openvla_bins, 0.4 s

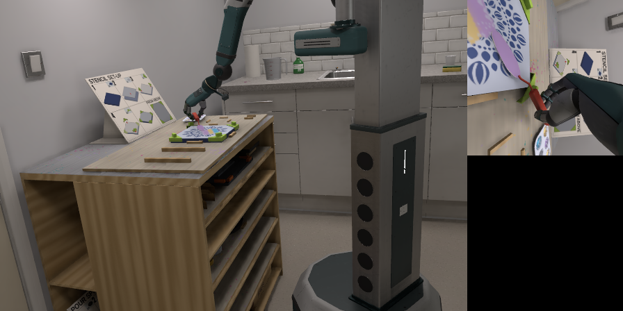R -161 -167 1746, -6 66 75, -96 17 -23, 13, tips 15 32 124, 24 60 125, 6 59 125. Base. Camera 1227, -9 -96 -28

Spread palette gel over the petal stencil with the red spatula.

125 141 86 126 111 123 0 129 128 129 128 128 128 128 128 128 128 128 128
